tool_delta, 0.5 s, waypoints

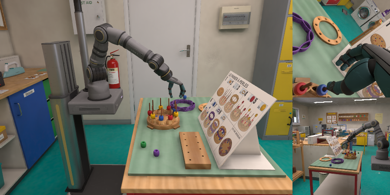R 148 348 1000, 0 100 0, 100 0 8, 35, tips 13 16 105, 20 64 106, 5 63 106. Base. Camera 495, -1 33 94, 100 3 0

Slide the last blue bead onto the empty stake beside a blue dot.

R686582532500500557501t499500500i500500500m500500500 B500500500
